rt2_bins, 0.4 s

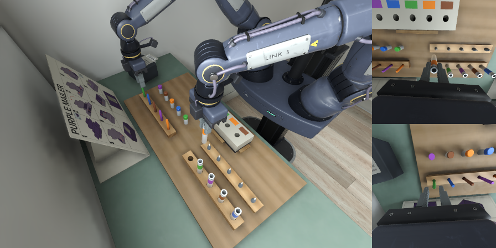R 559 -342 120, 0 0 -100, 6 100 0, 26. L 520 23 167, 1 0 -100, 13 99 0, 16. Camera 742 252 611, -33 -50 -80, -80 59 -4

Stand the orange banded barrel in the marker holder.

0 128 128 128 128 128 128 196 60 123 130 128 127 120 232
